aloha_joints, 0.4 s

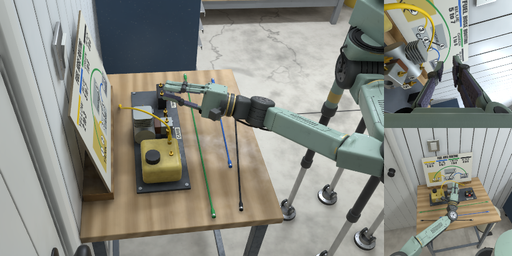R joints -66 95 102 137 29 -41 -11, 749 -149 158, 82 -57 10, -22 -15 96, 20. Torso joints 590. Base. Camera 1091 602 845, -34 -62 -70, -90 44 5
[-1.145, 1.653, 1.785, 2.399, 0.509, -0.716, -0.193, 0.17, 0.590, 0.000, 0.000, 0.000]

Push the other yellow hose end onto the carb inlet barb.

[-0.789, 1.870, 1.751, 2.303, -0.107, -1.071, -0.063, 0.17, 0.590, 0.000, 0.000, 0.000]
